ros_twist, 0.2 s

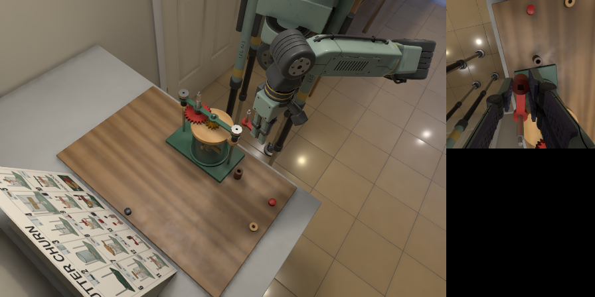R 549 47 210, 1 0 -100, 88 -47 0, 21. Base. Camera 1025 50 807, -54 -11 -84, -36 93 11

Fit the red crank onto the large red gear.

twist: {linear: {x: -0.032, y: -0.182, z: 0.143}, angular: {x: 0.01, y: 0.03, z: 0.15}}
gripper: {position: 0.011}
cmd_vel: {linear: {x: 0.000, y: 0.000}, angular: {z: 0.00}}
